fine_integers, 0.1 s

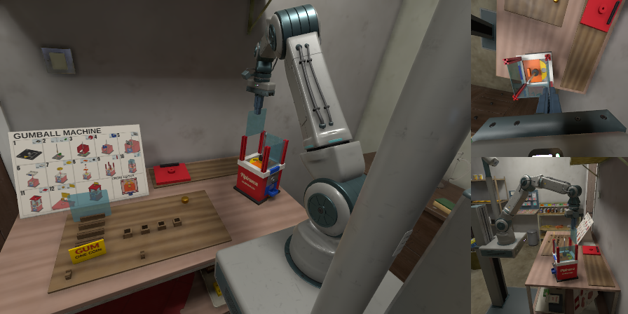R 619 -139 365, 0 0 -100, 95 31 0, 1. Base. Camera -167 377 615, 78 -43 -45, -44 -89 9
61878,-13880,36492,-18466,-25382,43,134,0,0,0

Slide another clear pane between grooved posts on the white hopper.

61886,-13875,35582,-18469,-25381,44,34,-1,0,-1
